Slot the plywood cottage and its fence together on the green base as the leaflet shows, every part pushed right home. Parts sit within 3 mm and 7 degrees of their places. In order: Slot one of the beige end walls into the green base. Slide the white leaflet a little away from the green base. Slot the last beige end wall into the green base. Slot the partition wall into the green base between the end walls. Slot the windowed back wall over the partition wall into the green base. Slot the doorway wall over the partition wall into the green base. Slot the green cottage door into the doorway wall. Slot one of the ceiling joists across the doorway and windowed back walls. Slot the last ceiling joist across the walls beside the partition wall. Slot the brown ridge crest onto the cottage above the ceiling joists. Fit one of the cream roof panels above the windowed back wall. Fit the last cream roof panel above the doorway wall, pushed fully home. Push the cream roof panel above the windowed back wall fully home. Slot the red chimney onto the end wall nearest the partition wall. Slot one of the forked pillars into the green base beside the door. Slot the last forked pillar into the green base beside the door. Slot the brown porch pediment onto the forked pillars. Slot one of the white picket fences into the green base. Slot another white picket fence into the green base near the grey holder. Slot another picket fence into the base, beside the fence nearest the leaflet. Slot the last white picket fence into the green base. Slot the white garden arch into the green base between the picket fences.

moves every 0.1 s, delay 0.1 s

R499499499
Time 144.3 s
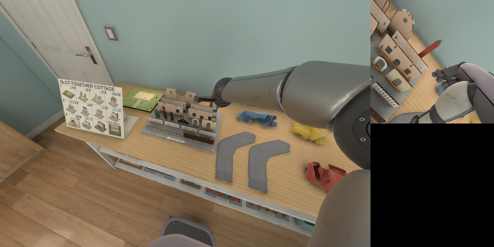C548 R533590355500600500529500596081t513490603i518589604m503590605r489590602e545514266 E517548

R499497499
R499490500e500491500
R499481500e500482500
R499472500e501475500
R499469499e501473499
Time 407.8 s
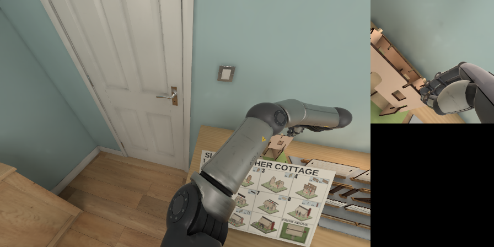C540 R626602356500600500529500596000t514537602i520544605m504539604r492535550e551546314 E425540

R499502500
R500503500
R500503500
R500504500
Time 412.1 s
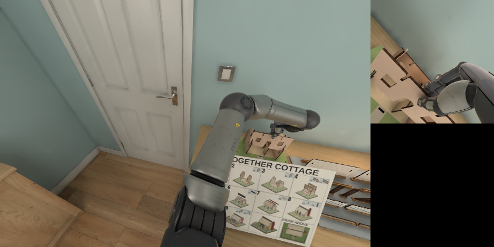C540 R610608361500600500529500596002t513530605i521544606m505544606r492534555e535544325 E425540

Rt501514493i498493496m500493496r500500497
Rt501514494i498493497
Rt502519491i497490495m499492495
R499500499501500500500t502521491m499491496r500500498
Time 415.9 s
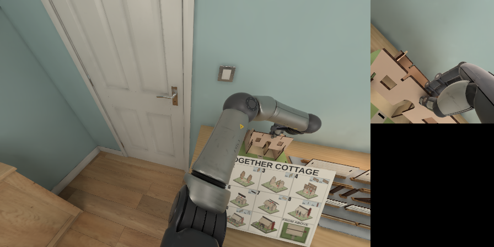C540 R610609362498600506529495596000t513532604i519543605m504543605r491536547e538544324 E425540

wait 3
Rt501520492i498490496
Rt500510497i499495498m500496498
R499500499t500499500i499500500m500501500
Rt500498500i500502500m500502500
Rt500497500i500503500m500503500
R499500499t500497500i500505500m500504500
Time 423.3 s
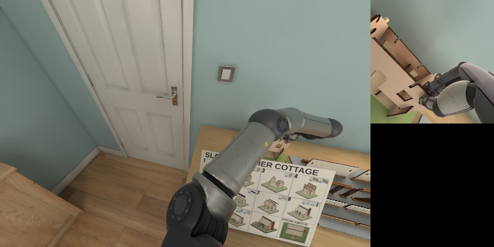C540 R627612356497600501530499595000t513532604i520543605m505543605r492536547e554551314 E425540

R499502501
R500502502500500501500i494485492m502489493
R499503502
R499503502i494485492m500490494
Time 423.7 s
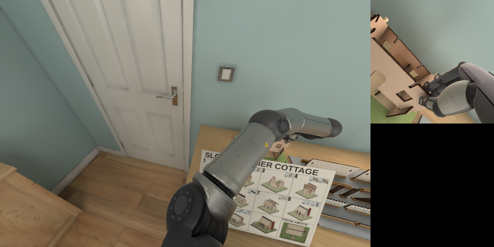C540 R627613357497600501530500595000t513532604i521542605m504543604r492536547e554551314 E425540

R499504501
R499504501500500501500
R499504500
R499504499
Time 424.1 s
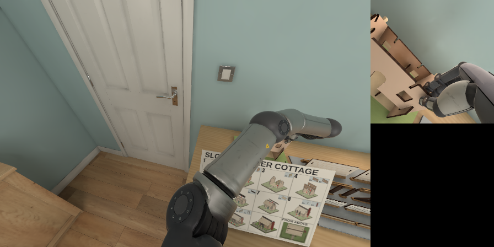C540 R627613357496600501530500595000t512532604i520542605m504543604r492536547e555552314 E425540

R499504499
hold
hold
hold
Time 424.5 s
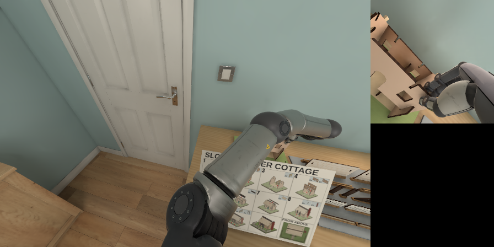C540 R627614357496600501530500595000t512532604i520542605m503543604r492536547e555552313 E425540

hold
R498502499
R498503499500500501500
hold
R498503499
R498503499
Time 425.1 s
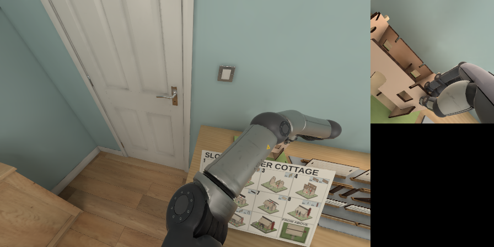C540 R627615357495600502530500595000t512532604i520542605m503543604r492536547e556553313 E425540

R498504499
hold
R498504499
R498504499
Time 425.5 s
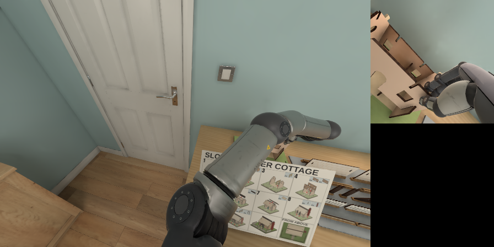C540 R627615357495600502530500595000t512532604i520542605m503543604r492536547e556553313 E425540

R498505499
R499505499
hold
R499500500500500500500
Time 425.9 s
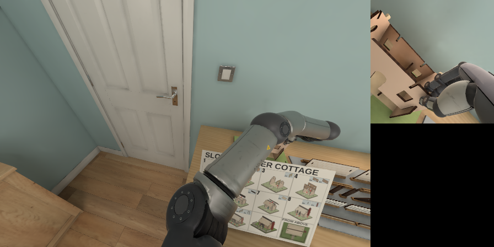C540 R627616357495600502530499595000t512532604i520542605m503543604r492536547e556553313 E425540

hold
hold
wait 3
R498500499t502525488i496486493m501491495
R498500498500500501500t501512495i498493497m501496498
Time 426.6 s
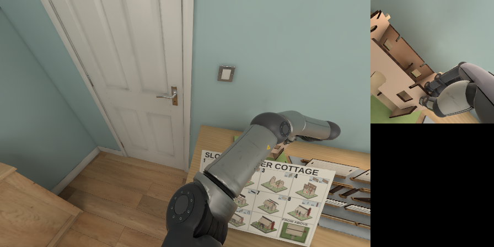C540 R627616357495600502530499595000t512532604i520542605m503543604r492536547e556553313 E425540

Rt500499500i500501500m499500500
R498499498t500498500i500502500m498501500
R498495498t500497500i500503500m498503500
R498490499t500497500i500503500m499504500
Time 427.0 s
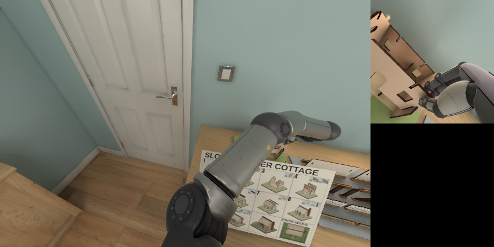C540 R626616357494600502530500595002t512530604i520544606m504544605r492536547e556553313 E425540

R495486500t500494500i501510501m500507500r500499503
R490484501499499499500t501497501i500507500r500499504
R481487504499499498500m502505501r500499504
R475491506r500499505
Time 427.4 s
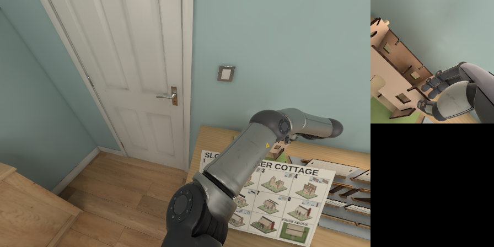C540 R625612357494600502530500596013t512526604i520552606m503550605r492536549e554551314 E425540

R471495507499500498500r500499504
R471498507499500498500r500499504
R473499506499500498500
R477499504499500498500
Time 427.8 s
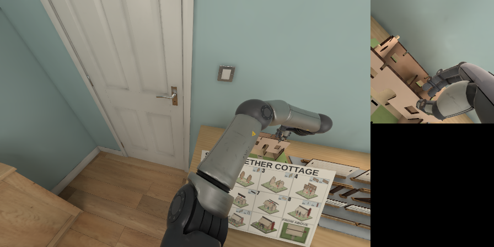C540 R617610359497600501529500596015t513526605i520553606m505553606r492534554e544546320 E425540

R482499503
R487498502
R492499501
hold
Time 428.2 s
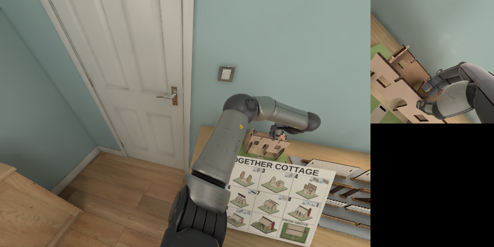C540 R611610361499600500529501596015t513526605i520553606m505553606r492534555e537545324 E425540

hold
hold
Rt500506500i500494500m500494500
R498498499500500499500
Rt500506500i500494500
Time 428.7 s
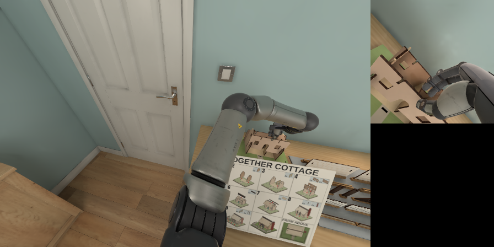C540 R610610361499600500529501596013t513526605i520552606m505552606r492534555e537545325 E425540

Rt500506500i500493500m500494500
R499499499t500506500i500494500m500494500
Rt500504499i499497499m500498499
Rt501514495i498492497m500493496r500500499
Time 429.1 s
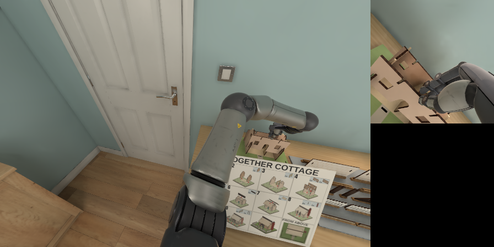C540 R610610361499600500529501596000t513534605i520544606m505544606r492534555e536544325 E425540

Rt502518492i497491496m499491495r500500497
Rt502516494m499492497
Rt500506498i499496499m500497499
Rt501503499i500497499m501499500r500500498
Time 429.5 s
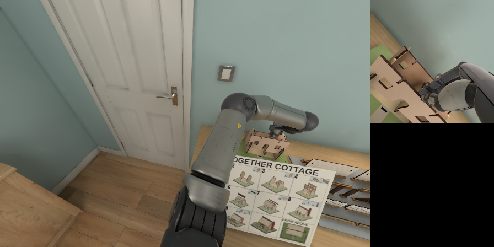C540 R610610361499600500529501596000t512538604i519542605m504541604r492534553e536544325 E425540

Ri500497499r500500498
Rt500502499i500498499m500499500r500501498
Rr500501500
Rt500503499r500500501
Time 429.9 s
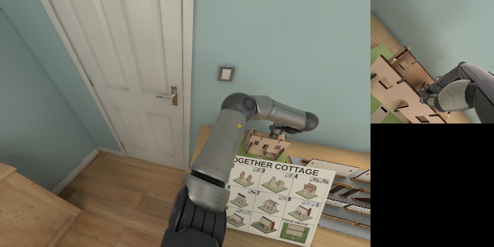C540 R610610361499600500529501596000t512535605i520540605m505542605r492535551e536544325 E425540

Rr500499502
hold
hold
hold
hold
hold
hold
Rm500499499
Ri501501500
hold
hold
hold
hold
hold
Rr500500501
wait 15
R499500499
R499501500i500501500
R499502500
R499502499
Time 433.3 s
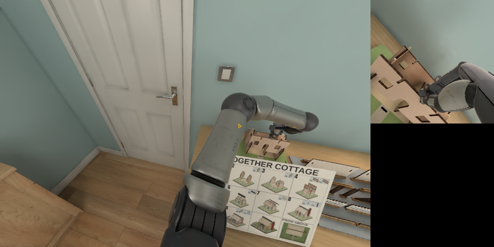C540 R610610361499600500529501596000t512535605i520540605m505542605r492534553e536545325 E425540

R499502499i500501500
R499503498
R500504499m500499500
R500505499t500506498i499500500m500498500r500500499
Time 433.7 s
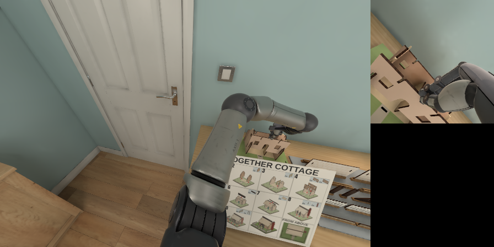C540 R610611361500600500529500596000t512535605i520540605m505541604r492534553e537545325 E425540

R500505499t502515494i498495498m499494498
R500506499t503523490i497491496m499491496r500500498
R499506499t503525489i497490495m499491495r500500498
R499507499t503522490i497491496m500493496r500500498
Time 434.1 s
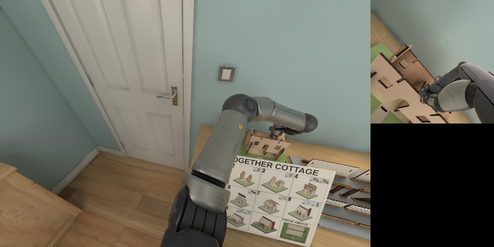C540 R611612361500600500529500596000t512537604i519540605m504539604r492534552e538545325 E425540

R498507499t504527485i496488494m499491494r500500498
R499508499r500500498
R499507500t505527485r500500498
R499506499m500490494r500501498
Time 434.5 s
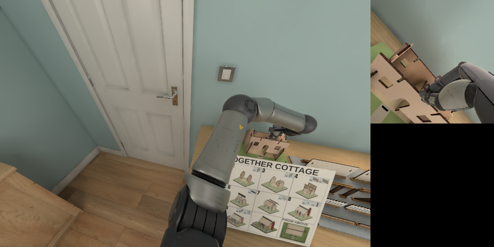C540 R611613361500600500529500596000t512539604i519540605m504539603r492534550e538546325 E425540

R498505499
R498504499
R498505499r500501499e500504502
R499506499e501505502
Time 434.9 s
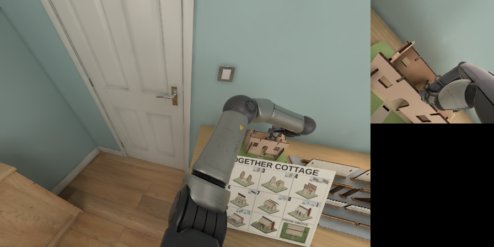C540 R611614361499600500529500596000t512539604i519540605m504539603r492535548e538546325 E425540

Re501505502
Rr500501499
hold
hold
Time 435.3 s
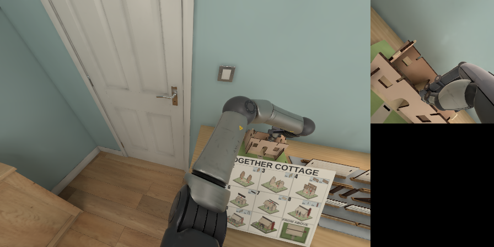C540 R611615361499600500529500596000t512539604i519540605m504539603r492536547e538547325 E425540

hold
R498504499
R498506500
R498508500
R497508500
R497508500
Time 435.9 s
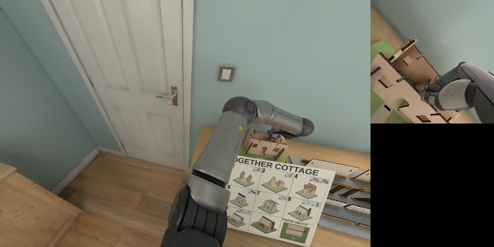C540 R611617361499600500529500596000t512539604i519540605m504539603r492536547e538548325 E425540

R496509500
R496510500
R496510500
R495511500
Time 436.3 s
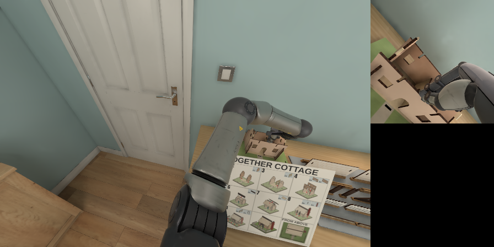C540 R610618361500600500529500596000t512539604i519540605m504539603r492536547e538548326 E425540

R495511500
R495510500
R495510500
R495509500
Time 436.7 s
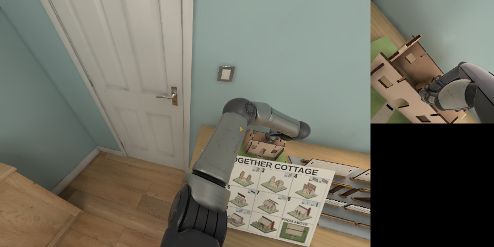C540 R610620361500600500529500596000t512539604i519540605m504539603r492536547e538549326 E425540

R495508500
R496508500
R496508500
R496508500
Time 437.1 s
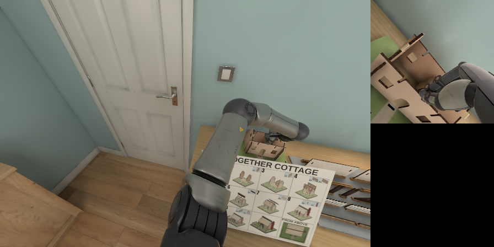C540 R610622361500600500530500596000t512539604i519540605m504539603r492536547e538549326 E425540

R496508500
R496508500
R496510500
R496511501
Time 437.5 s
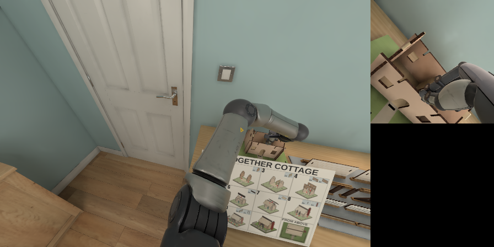C540 R610622361500600500530500596000t512539604i519540605m504539603r492536547e539550326 E425540

R496512501
R496513501
R496514501
R497515501
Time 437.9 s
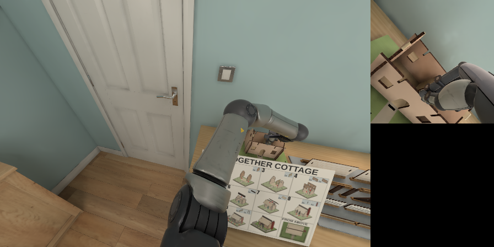C540 R611623362500600500530500596000t512539604i519540605m504539603r492536547e540550327 E425540

R500500501500500500500
hold
hold
hold
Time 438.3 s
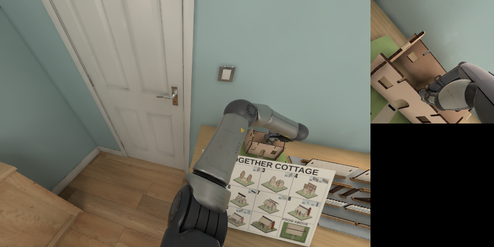C540 R611622362500600500530500595000t512539604i519540605m504539603r492536547e540550326 E425540

hold
hold
R499495502
R499490506
R499489515t504526486
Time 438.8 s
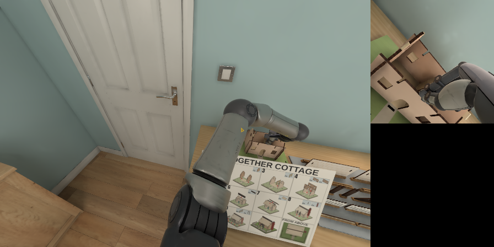C540 R611622362500600500530500595000t512539604i519540605m504539603r492536547e539550325 E425540

R498491523t502515494i498494498m500496498r500499501
R499494529t502515493r500499502
R499496532t502513494i499494497
R500496533t502511495i499494497m500497498r500499502
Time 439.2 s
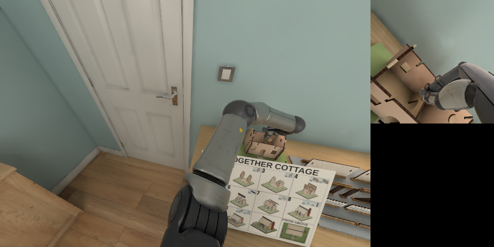C540 R611619370500600500530500596000t512539604i519542605m504539604r492536548e539551326 E425540

R499497533t502514494i498492497m500495498
R498498531t502518491i497491496m500493496r500501500
R498500527t501513495i498493498m500495498r500501498
R498504518t499502499i500499499m499500500
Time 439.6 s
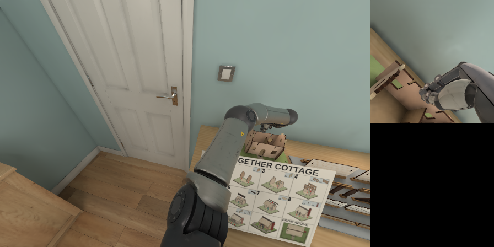C540 R611619381500600500530500596000t513540603i521541605m505540604r492535549e541556326 E425540

R498507509t499498500i500501500m499502501r500499500
R499506503r500499503
Rt500501499i499499500m500501500r500499504
Ri499498500
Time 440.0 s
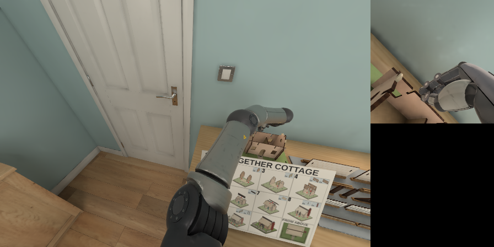C540 R611621385500600500530500596000t513538604i521543605m504541605r492535549e543559326 E425540

Rt500502499
hold
Rm499500500
hold
R498498498
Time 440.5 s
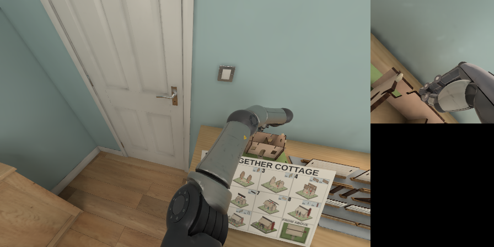C540 R611621385500600500530500596000t513538603i521542606m504541605r492535551e544559326 E425540

R498499498
R498500498
R498502499
R497502499
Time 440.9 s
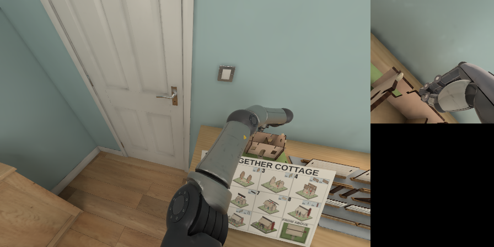C540 R611621385500600500530500596000t513538603i521542606m503541604r492535551e544559326 E425540

R497502499
R497502499
R497503500
R497504500t500501499i500499500
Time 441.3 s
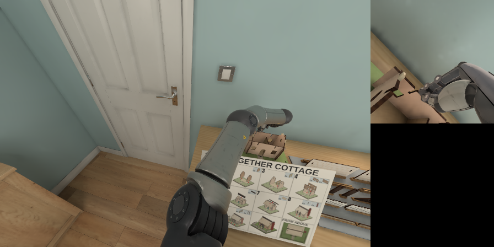C540 R611622385500600501530499596000t513538603i521542606m503541604r492535551e543559326 E425540

R497505500
R497506500
R497506500
R497507499
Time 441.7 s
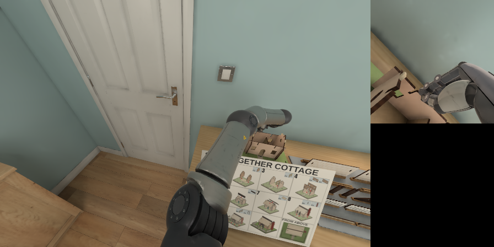C540 R611622385501600501530499595000t513537603i521542605m503540604r492535551e544560326 E425540

R497508499
R497509500
R497510500
R497511500t501512495i498495498m500497499
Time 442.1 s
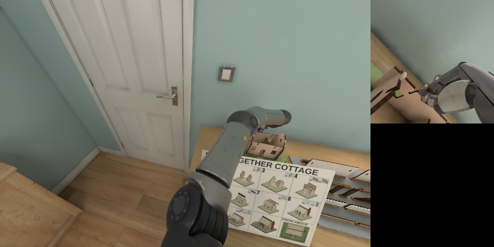C540 R611623386501600501530499595000t513537603i521541605m504540603r492535551e544560326 E425540

R497512500t503522489i497490495m500492496r500500499
R498513500t504526486i495487494m500490495r500500498
R499500501500500500500t503526486
Ri493487494r500500498
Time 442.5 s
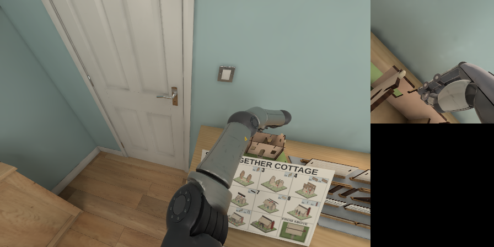C540 R611623386501600502530498595000t514539603i522541605m505537602r492535550e545561327 E425540

Ri495487493r500501498
Rt503526486i495486493
R499501500m499493495r500501498
hold
